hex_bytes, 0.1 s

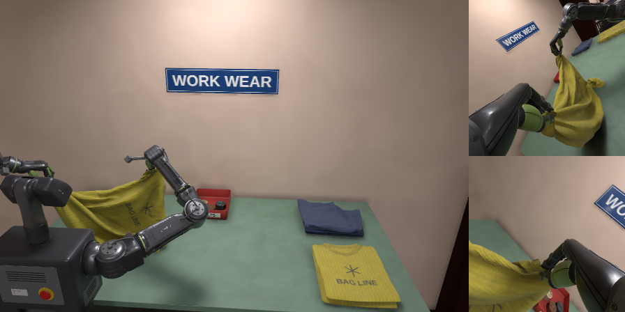R -376 647 1421, -10 92 37, -25 -38 89, 0, tips 15 36 125, 21 50 126, 5 52 126, -13 48 122, -27 49 109. L -774 647 1286, 29 93 23, -74 37 -56, 0, tips 14 -38 125, 21 -53 126, 2 -50 126, -12 -48 122, -27 -49 110. Base. Camera 994, 0 37 93, 100 0 0

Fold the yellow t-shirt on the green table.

7D17FA7687957E280FFFF8008008008008008008008008008008008008008008007E17BB7838667CB7DFFFF800800800800800800800800800800800800800800800800800800
